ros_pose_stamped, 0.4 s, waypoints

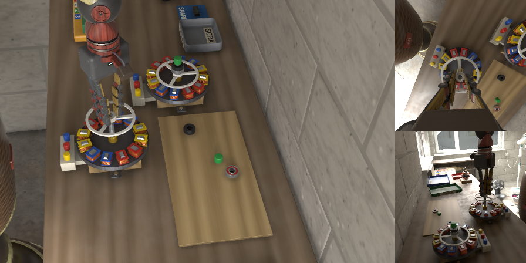R 433 -27 137, 0 0 -100, 92 40 0, 23. Camera 356 -916 984, 21 66 -72, 96 -26 4
pose: {position: {x: 0.4333, y: -0.0274, z: 0.1372}, orientation: {x: -0.547, y: -0.837, z: 0.000, w: 0.001}}
gripper: {position: 0.0230}

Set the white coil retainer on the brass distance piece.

pose: {position: {x: 0.4338, y: -0.0273, z: 0.1302}, orientation: {x: -0.547, y: -0.837, z: 0.000, w: 0.000}}
gripper: {position: 0.0155}
